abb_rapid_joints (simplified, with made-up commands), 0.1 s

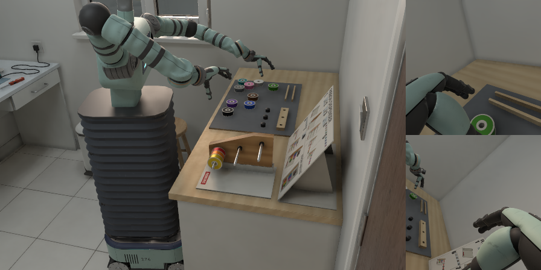R joints 9 137 -30 127 -113 -39 -121, 397 -303 340, 35 36 -87, 61 61 50, 81, tips 13 -10 103, 18 89 104, 3 90 105. L joints 51 66 -60 85 39 -53 131, 631 383 126, 47 -28 -84, -65 -75 -11, 81, tips 13 10 103, 18 -86 105, 3 -88 105. Torso joints 290. Base. Camera 441 -1541 875, -7 86 -51, 100 6 -5
T_ROB_R: MoveAbsJ [8.8,137.5,-29.6,126.8,-112.8,-39.1,-121.1], v10, fine, tool0;
T_ROB_R: g_MoveTo 80.6;
T_ROB_R: Set_thumb [12.7,-10.4,103.3];
T_ROB_R: Set_index [17.8,89.0,104.3];
T_ROB_R: Set_middle [3.4,89.7,105.3];
T_ROB_L: MoveAbsJ [50.6,65.5,-59.6,85.1,38.8,-53.4,131.1], v10, fine, tool0;
T_ROB_L: g_MoveTo 80.6;
T_ROB_L: Set_thumb [13.0,9.7,103.3];
T_ROB_L: Set_index [18.0,-85.6,105.4];
T_ROB_L: Set_middle [3.0,-88.5,105.2];
Set_torso [290.2];
Set_base [0.0,0.0,0.0];

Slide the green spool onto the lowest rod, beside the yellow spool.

T_ROB_R: Set_thumb [12.6,-10.3,103.3];
T_ROB_R: Set_middle [3.4,89.6,105.3];
T_ROB_L: MoveAbsJ [46.2,62.8,-57.3,75.6,33.8,-41.5,133.2], v400, fine, tool0;
T_ROB_L: Set_thumb [13.2,9.7,103.2];
T_ROB_L: Set_index [18.1,-88.3,104.4];
T_ROB_L: Set_middle [3.0,-88.7,105.1];
